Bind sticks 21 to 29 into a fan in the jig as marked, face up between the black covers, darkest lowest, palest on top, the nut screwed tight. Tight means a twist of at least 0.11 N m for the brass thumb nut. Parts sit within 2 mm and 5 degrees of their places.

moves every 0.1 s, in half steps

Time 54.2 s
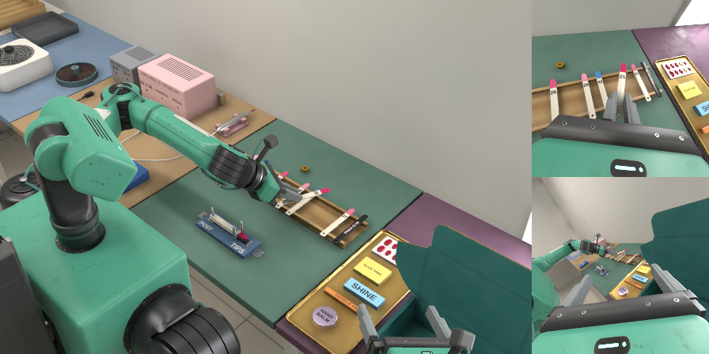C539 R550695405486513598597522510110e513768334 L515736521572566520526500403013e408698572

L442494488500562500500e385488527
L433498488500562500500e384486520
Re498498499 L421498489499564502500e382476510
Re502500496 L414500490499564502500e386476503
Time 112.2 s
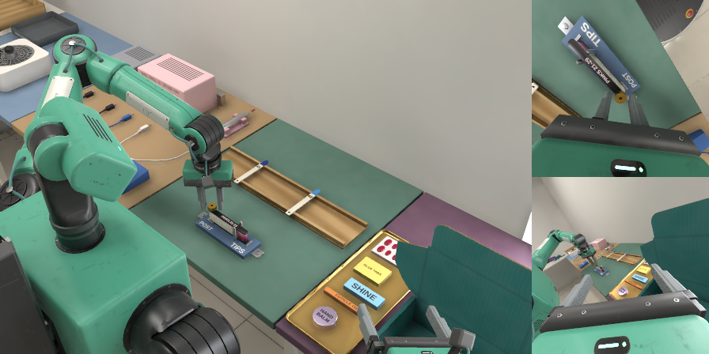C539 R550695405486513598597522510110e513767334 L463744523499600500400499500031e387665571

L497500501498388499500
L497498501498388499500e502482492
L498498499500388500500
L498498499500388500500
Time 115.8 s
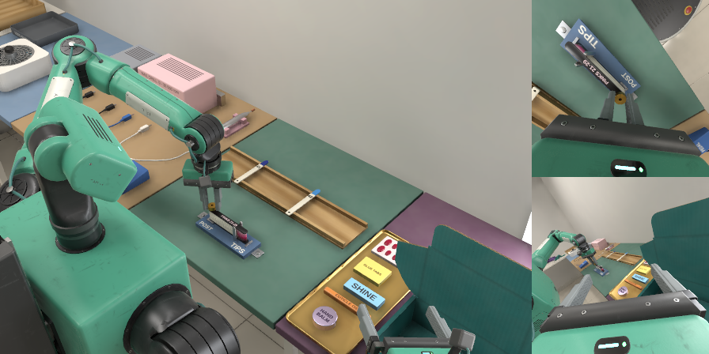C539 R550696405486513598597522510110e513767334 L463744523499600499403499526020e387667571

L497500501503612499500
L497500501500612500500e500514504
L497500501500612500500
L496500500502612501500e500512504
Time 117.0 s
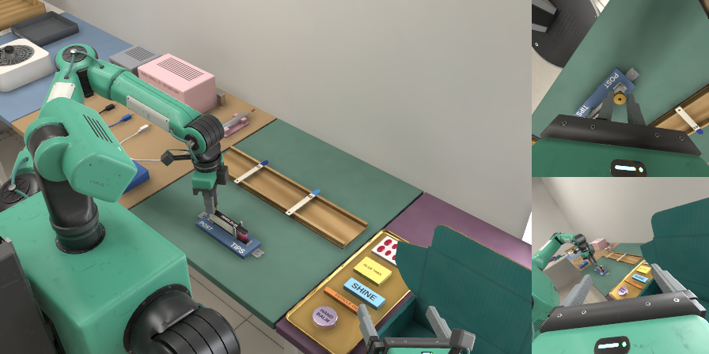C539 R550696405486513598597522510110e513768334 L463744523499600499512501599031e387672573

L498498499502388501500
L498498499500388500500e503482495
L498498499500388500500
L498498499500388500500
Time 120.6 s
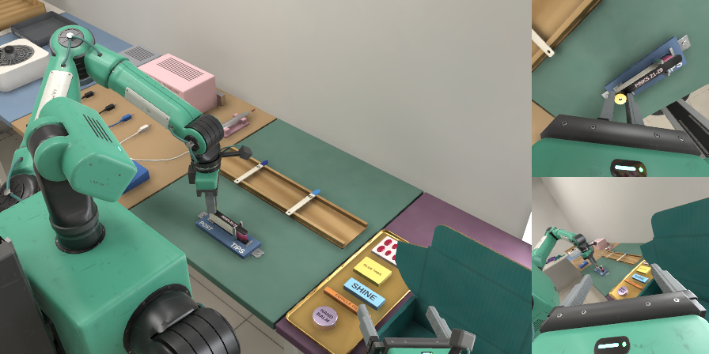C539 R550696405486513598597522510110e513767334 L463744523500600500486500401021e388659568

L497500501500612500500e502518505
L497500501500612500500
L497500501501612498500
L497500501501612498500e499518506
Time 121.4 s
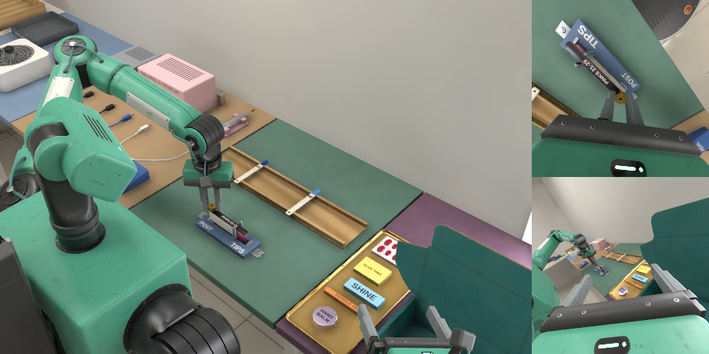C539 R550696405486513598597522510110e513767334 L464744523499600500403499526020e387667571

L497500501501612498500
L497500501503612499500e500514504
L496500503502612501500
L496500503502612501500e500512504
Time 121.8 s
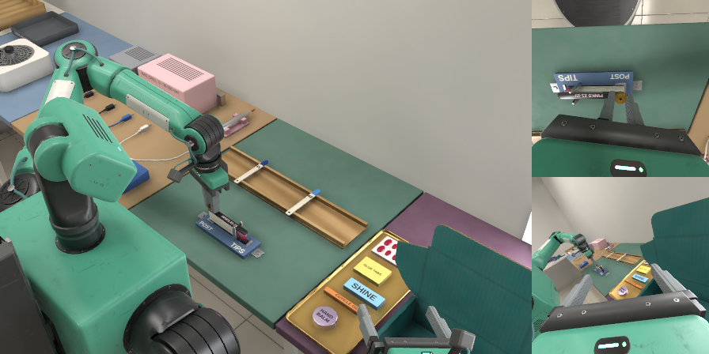C539 R550696405486513598597522510110e513768334 L464744522499600500455500589020e387670572

L496500503500612500500
L496500503502604501500e501508503
L496500503503566499500
L497500501503524499500
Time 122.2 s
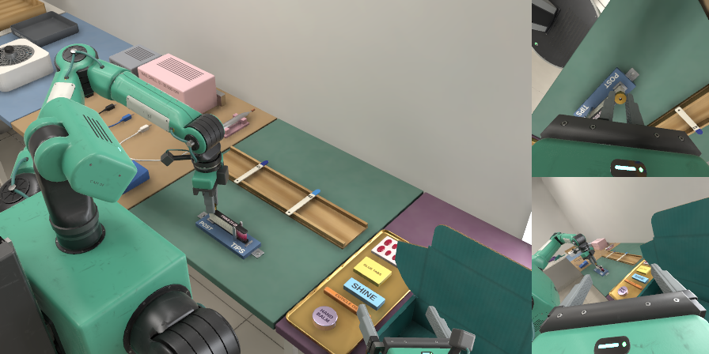C539 R550696405486513598597522510110e513768334 L463744523499600499523501597020e386672573

hold
hold
L497498501500452500511
L497498501500406500500e504486495
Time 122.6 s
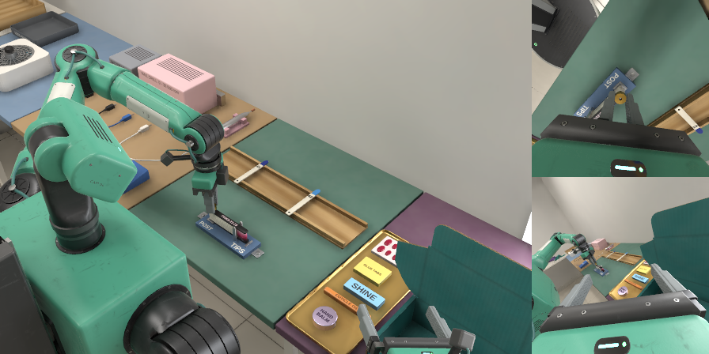C539 R550696405486513598597522510110e513768334 L463744523499600500512501599024e387672573

L497498501500388500500
L498498499500388500500
L498500499500388500500e504484495
L498498499500388500500
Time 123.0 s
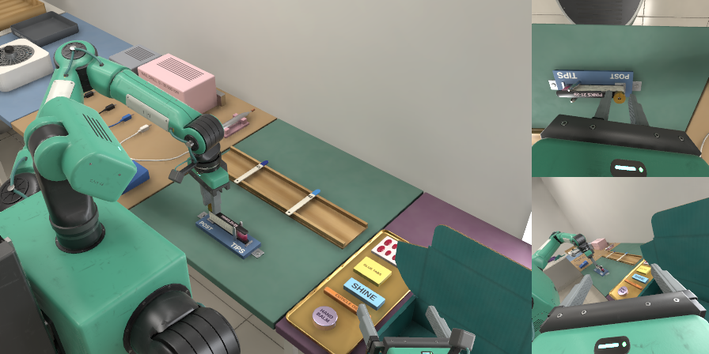C539 R550695405486514598597522510110e513767334 L463744523499600500434500575031e387669572

L498498499500388500500e503484495
L496500498500388500500
L498498499498388499500e500484496
L497498501498388499500
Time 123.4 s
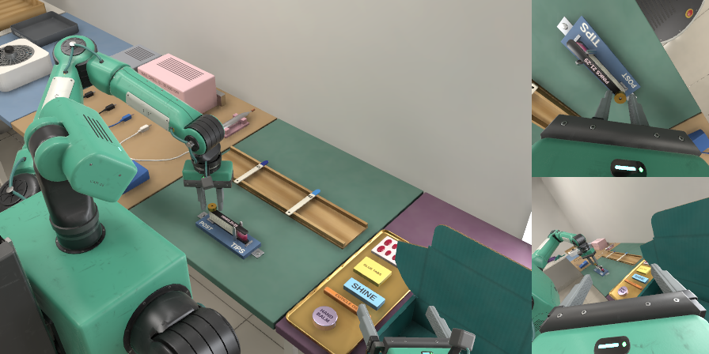C539 R550695405486513598597522510110e513767334 L463744523499600500400499500031e387665571

L497498501500388500500
L498498499500388500500e503482493
L498498499500388500500
L498498499500388500500e503480493
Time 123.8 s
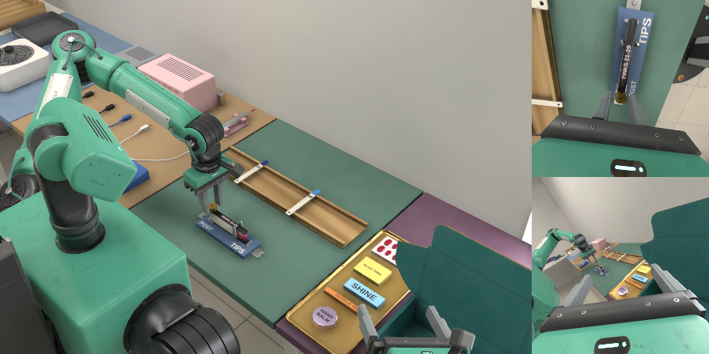C539 R550696405486514598597522510110e513768334 L463744523499600500434499425031e388662570

L498500499500388500500
L498500499500388500500e503480493
L497498501500388500500
L498496499500388500500e502478490
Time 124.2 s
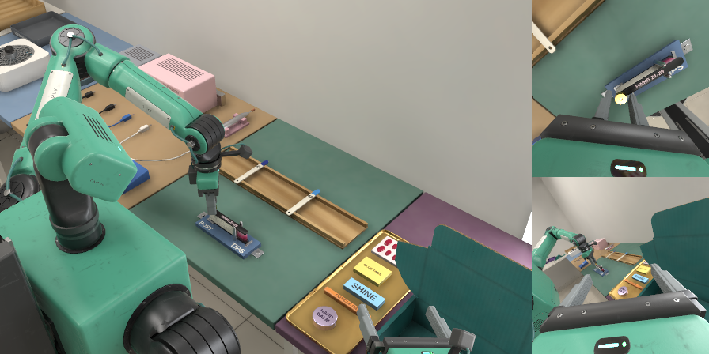C539 R550696405486514598597522510110e513768334 L463744523499600500512500401031e388657568

L498498499500388500500
L498500499500388500500e505476489
L498500499500388500500
L498498499500388500500
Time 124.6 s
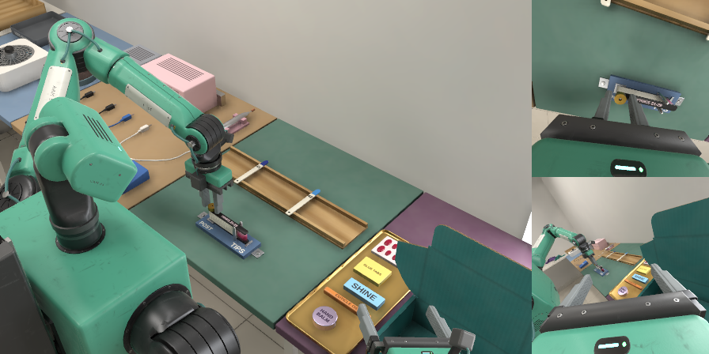C539 R550695405486513598597522510110e513767334 L463744523499600500582501443031e389652565

L498498499500388500500e506474487
L497498501500388500500
L498498499500388500500
L498500499500404500486e508474484
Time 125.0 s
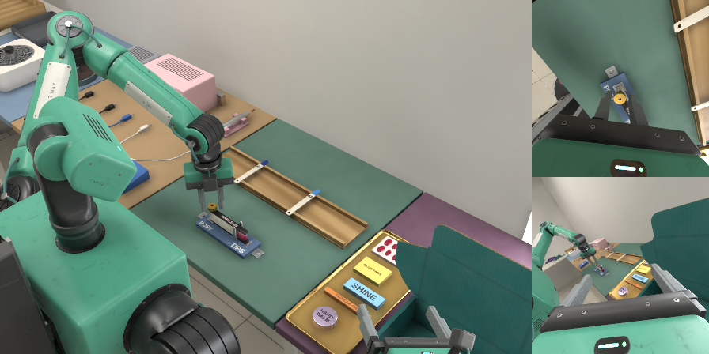C539 R550696405486513598597522510110e513767334 L464744523499600500597501524031e390647563

L497500501500482500500
L497498501500566500500
L497498501500604500500
L497500501501612498495e495526515
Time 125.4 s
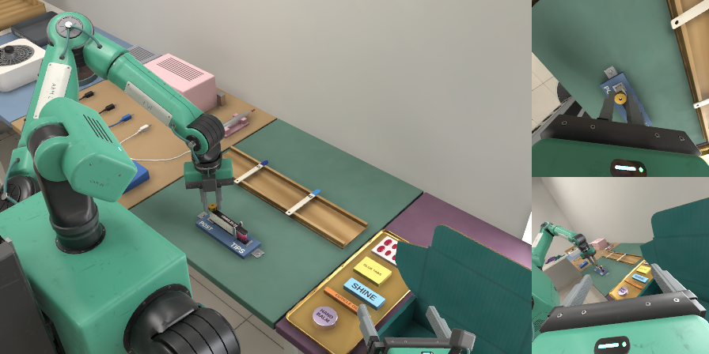C539 R550696405486514598597522510110e513768334 L464744523499600500600501498021e390649564

L496500500501612498500
L496498500500612500500
L497498501502612501500e499524511
L497500501500612500500
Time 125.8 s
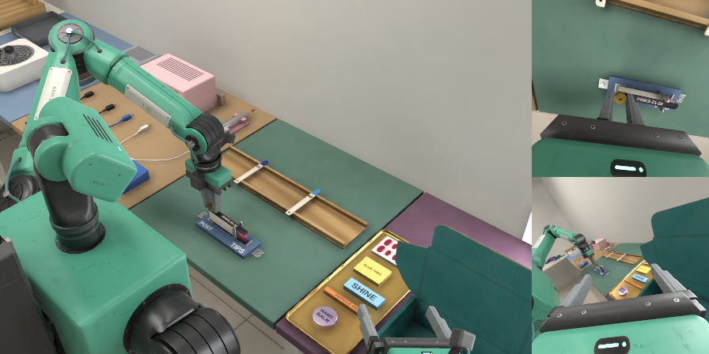C539 R550696405486514598597522510110e513768334 L464744523499600500565500424021e389654566

L497500501500612500500e498520510
L497500501501612498500
L497498501503612499500
L497498501502612501500e501516507
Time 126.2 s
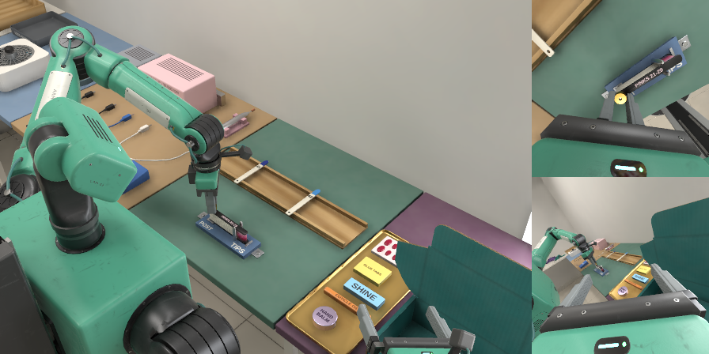C539 R550696405486513598597522510110e513768334 L463744523499600500486500401021e388660569

L497498501500612500500
L497498501501612498500e497516505
L497500501501612498500
L497500501500612500500e502516505
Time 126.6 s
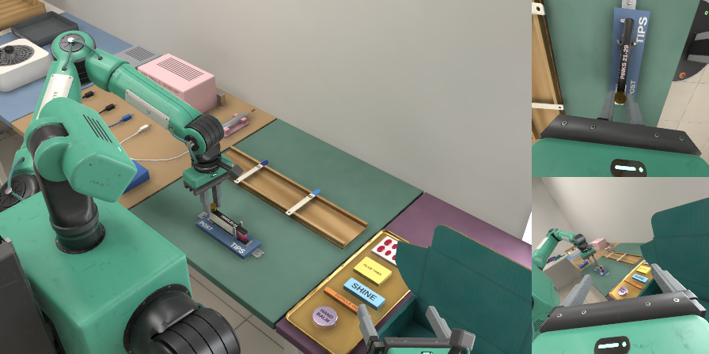C539 R550696405486513598597522510110e513768334 L463744523500600500417499445021e387663570

L497498501500612500500
L497498501501612498500
L497498501501612498500e500514504
L497498501502612501500
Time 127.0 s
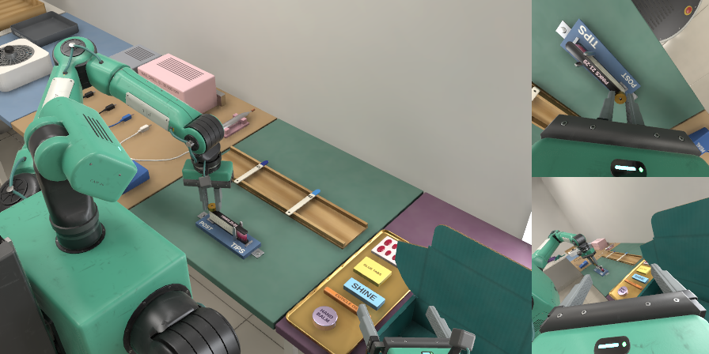C539 R550696405486513598597522510110e513767334 L463744523500600499403500526021e387667571

L497500501502612501500e503512504
L497500501500612500500
L496498503500612500500e498514504
L496498503503612499500
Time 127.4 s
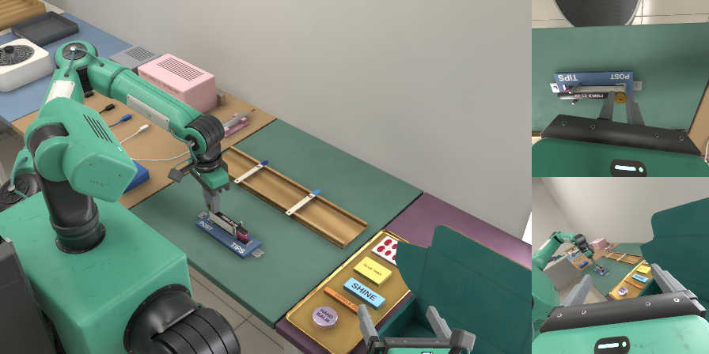C539 R550696405486513598597522510110e513768334 L464744523499600499455500589021e387670572

L497498501503612499500e500512504
L497500501502606501500
L496500503502566501500
hold
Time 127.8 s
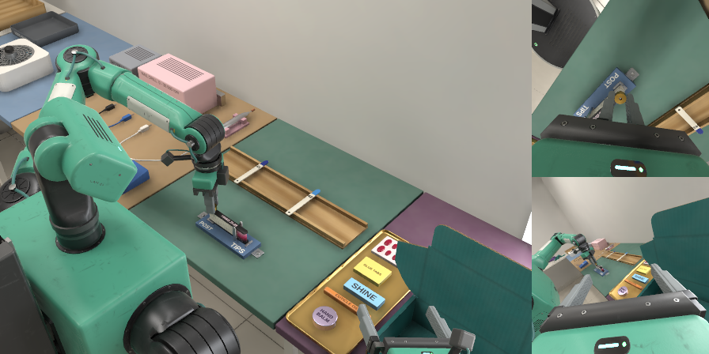C539 R550696405486513598597522510110e513767334 L464744523499600500523501597021e387673573

L497498501500504500500
hold
hold
L497498501503454499510e502486496
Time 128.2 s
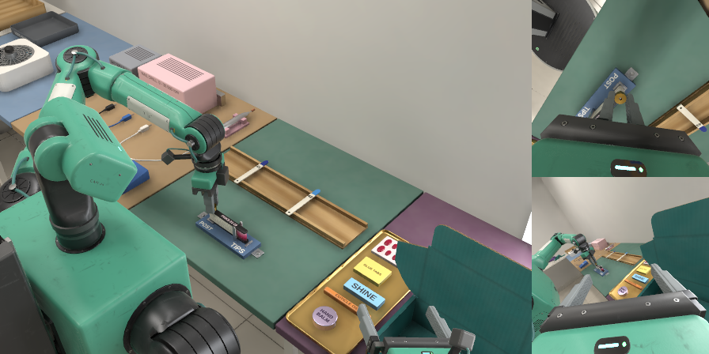C539 R550696405486513598597522510110e513768334 L464744523499600499525501597021e387673573

L497498501503408499500
L497498501500390500500e503482495
L498498499500390500500
L498498499500390500500
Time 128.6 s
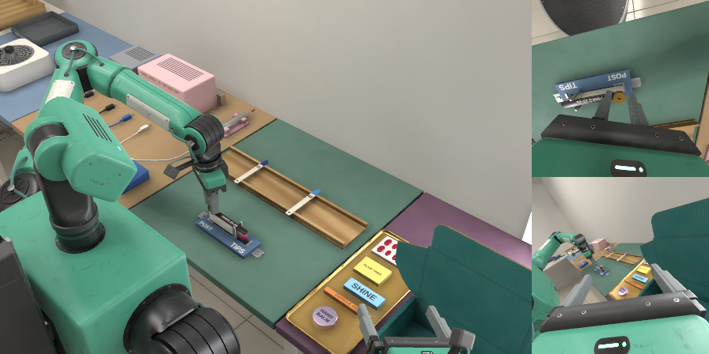C539 R550695405486513598597522510110e513767334 L463744523499600500453499588031e387669572

L498498499498390499500e500488496
L497498501498390499500
L496498500500390500500
L498500499500390500500e504484495
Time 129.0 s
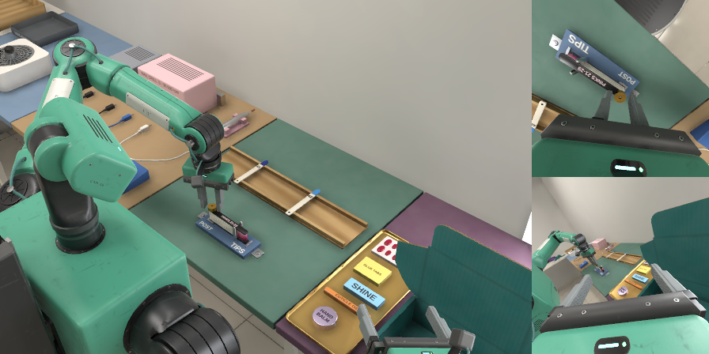C539 R550696405486513598597522510110e513768334 L463744523499600500403499524031e387667571

L498500499500390500500
L498498499500392500500e503482495
L498498499500392500500
L498498499500390500500e501482494
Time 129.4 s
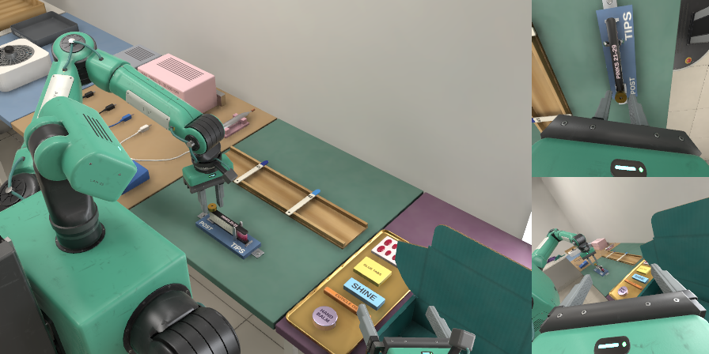C539 R550696405486514598597522510110e513767334 L463744523499600500416499445031e388663570

L498500499500390500500
L498498499500390500500e503480493
L498498499500390500500
L496498500500390500500
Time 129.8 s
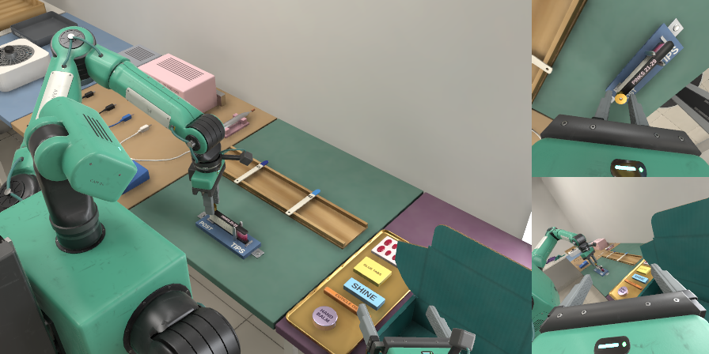C539 R550695405486513598597522510110e513767334 L464744523499600500484500401031e388659568

L497498501500392500500e502480492
L498500499500392500500
L498500499500390500500e505476489
L498498499500390500500
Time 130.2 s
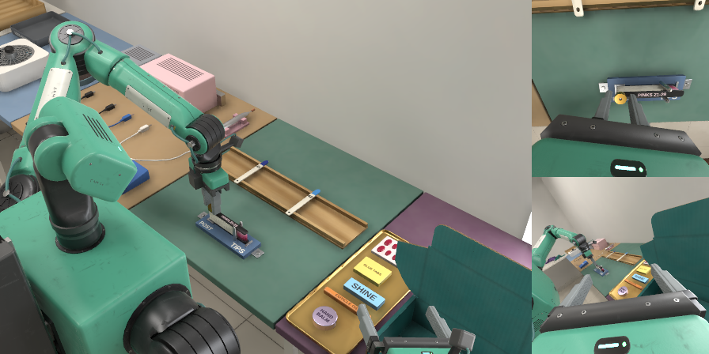C539 R550696405486514598597522510110e513767334 L463744523499600500562500421031e389654566

L498498499500390500500
L498500499500390500500e506476487
L497498501500392500500
L498498499500392500500
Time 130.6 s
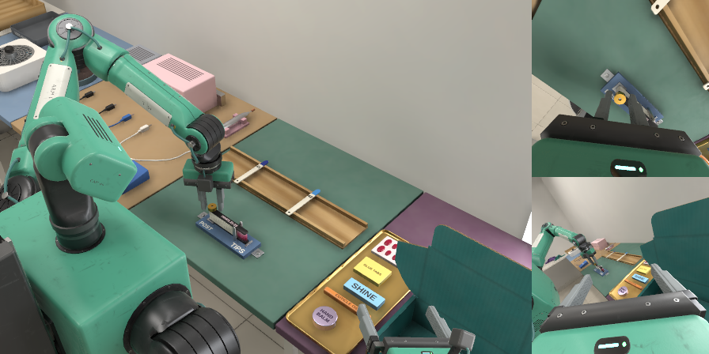C539 R550696405486514598597522510110e513768334 L464744523499600500600501492031e390649564

L496498498500406500486e507476486
L498498499500482500500
L497498501500566500500
L497500501500604500500e495526515
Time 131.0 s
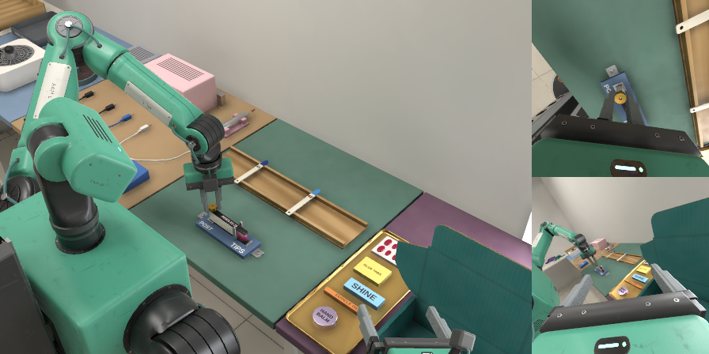C539 R550696405486513598597522510110e513768334 L463744523499600500600501507021e390649563

L497500501501612498500
L497500501501612498500
L497500501500612500500e498524513
L497500501500612500500
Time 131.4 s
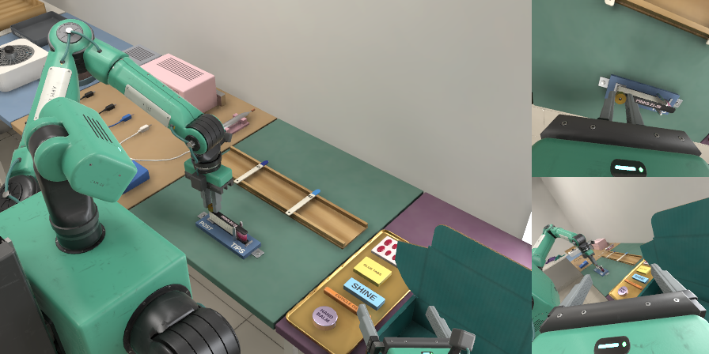C539 R550695405486513598597522510110e513767334 L463744523499600500572500430020e389654566

L497500501501612498500
L497500501501612498500e498520508
L497500501500612500500
L497500501502612501500
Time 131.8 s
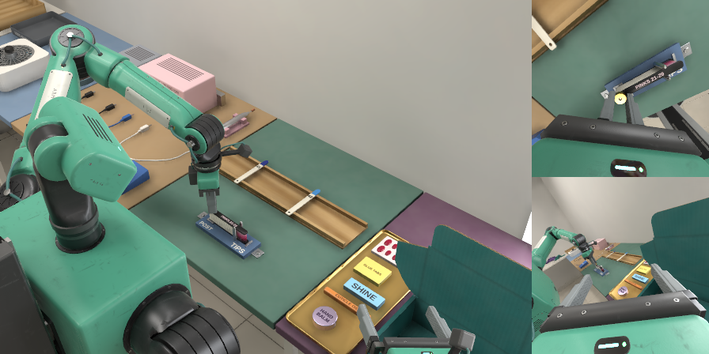C539 R550696405486513598597522510110e513767334 L464744522499600500495500400020e388659568

L496500503501612498500e497520507
L496500503501612498500
L496500503503612499500
L497500501502612501500e502514505
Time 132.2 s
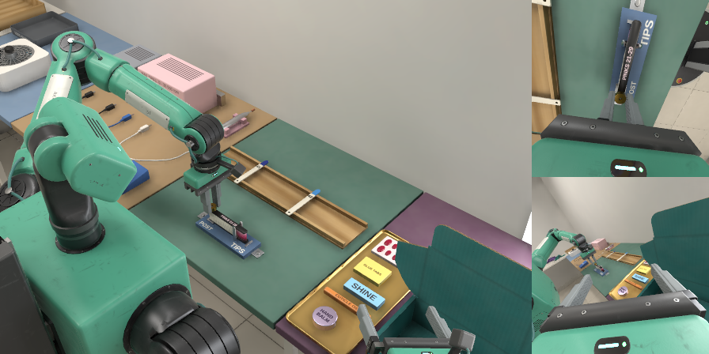C539 R550696405486513598597522510110e513767334 L463744523500600500422500437020e387663570

L497500501500612500500
L497500501500610500500e500514504
L497500501501610498500
L497500501503612499500e499514506
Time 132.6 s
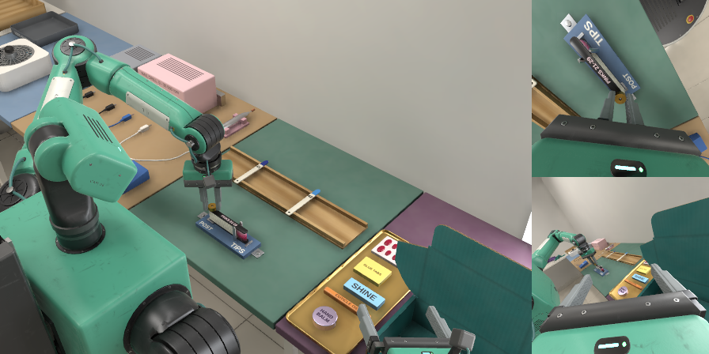C539 R550696405486513598597522510110e513768334 L463744523500600500401500516020e387667571

L497500501502614501500
L497500501502612501500e503512504
L497500501500612500500
L497500501500614500500e500514504
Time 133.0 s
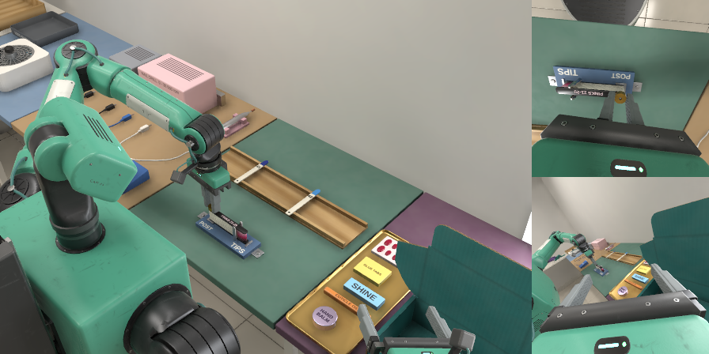C539 R550696405486513598597522510110e513768334 L464744523499600500446500584021e387670572

L496500500500606500500
L496500500502566501504
L497500501502524501500
hold
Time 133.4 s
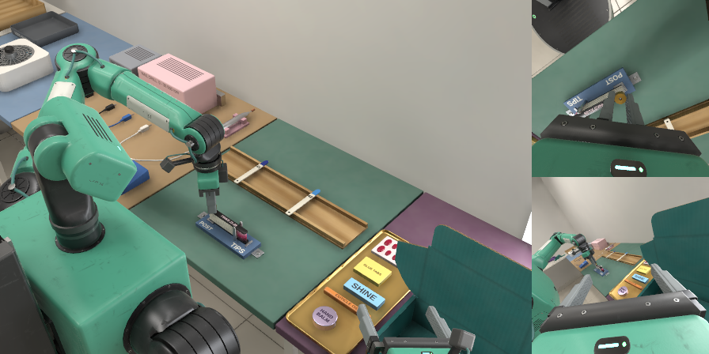C539 R550696405486513598597522510110e513767334 L463744522499600500494500600021e387672573

hold
hold
hold
L497500501501534498500e498500499
L497500501501564498500
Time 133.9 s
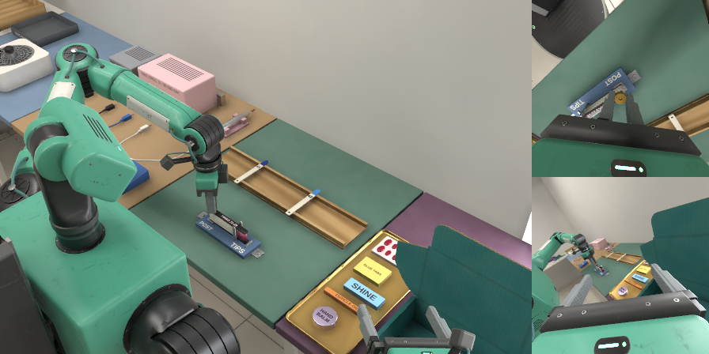C539 R550696405486513598597522510110e513768334 L464744522500600500511500599020e387672573

L496498503500548500500
L496498503
hold
hold
L497498501502502501520
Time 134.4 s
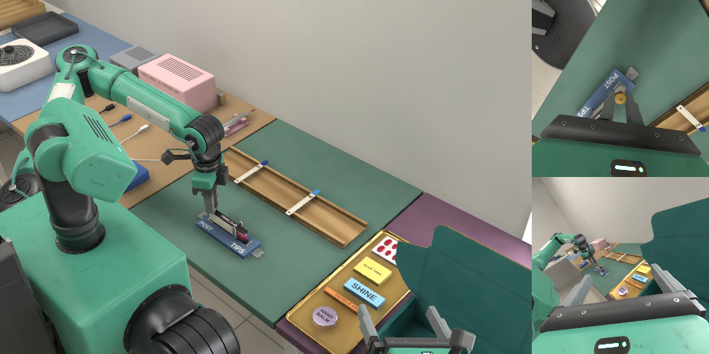C539 R550696405486513598597522510110e513768334 L464744523499600499524501597020e387673573

hold
hold
hold
L498500499501482498500
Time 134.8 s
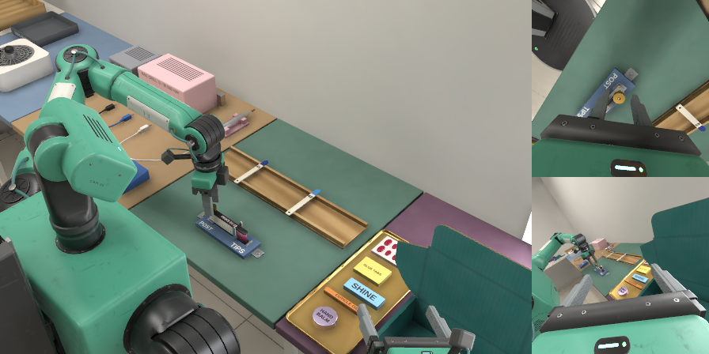C539 R550696405486514598597522510110e513768334 L463744523499600500525500597040e387673573

L498500499500450500500
L496498500500428500500e502488496
L497498501500422500500
L498496499500420500500
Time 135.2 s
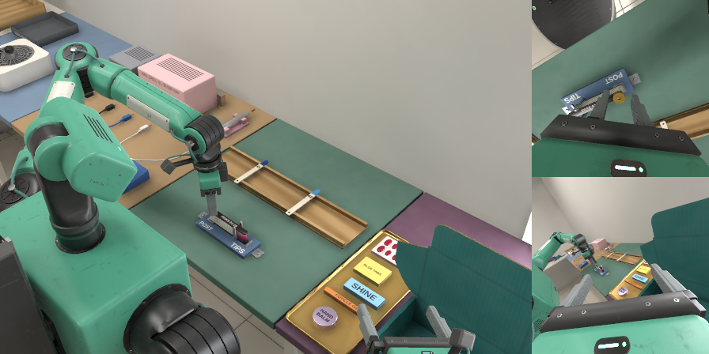C539 R550695405486513598597522510110e513767334 L463744523499600500479500598040e387671572

L498498499500420500500e501490498
L498498499500440500500
L498498499500472500500
hold
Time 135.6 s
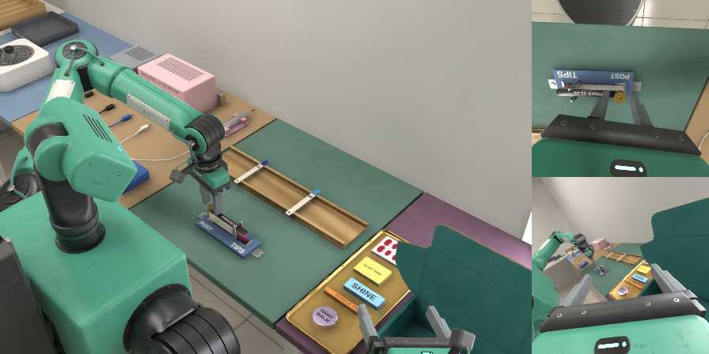C539 R550696405486513598597522510110e513768334 L463744523499600500440499580040e387669572

hold
L496492500
L496482498
L495466497
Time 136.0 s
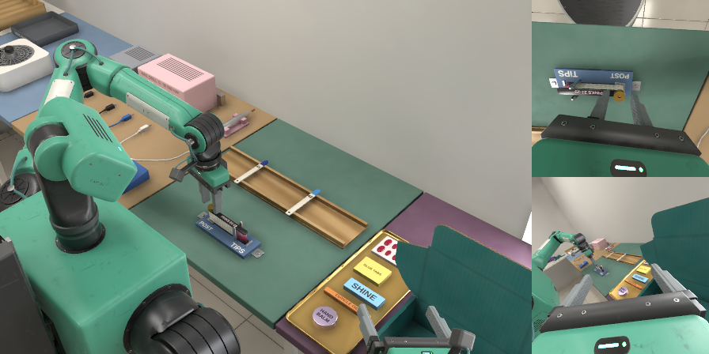C539 R550696405486514598597522510110e513768334 L463742523499600500440499580040e387669572

L494452495
L487438490e484468492
L481426484e481462489
L478422481e478464490
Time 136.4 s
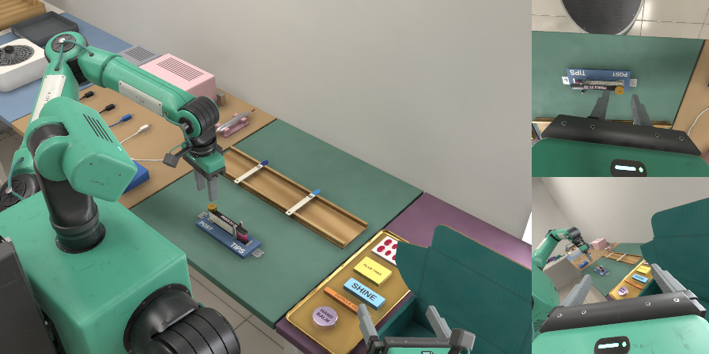C539 R550696405486513598597522510110e513768334 L461729521499600500440499580040e383662570

L478426481e481468489
L483444485e484474492
L488464492
L493482497
